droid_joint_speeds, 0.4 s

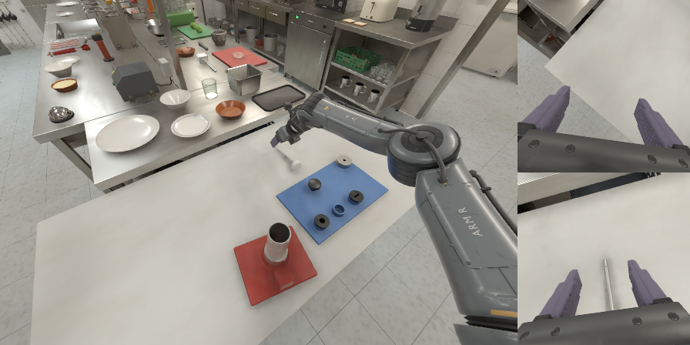R joints 100 33 -125 48 -40 16 -67, 774 -393 68, 53 5 -85, 9 -100 0, 68. L joints -1 117 18 105 -60 35 -105, 487 413 318, 44 -32 -84, -77 -62 -16, 94. Torso joints 337. Base. Camera 230 -33 617, 59 -28 -76, -43 -91 0

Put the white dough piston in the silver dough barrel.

[-0.27, -0.20, -0.02, -0.41, 0.16, 0.13, -0.03, 0.51, 0.00, 0.00, 0.00, 0.00, 0.00, 0.00, 0.00, 0.00, 0.000, 0.000, 0.000, 0.000]
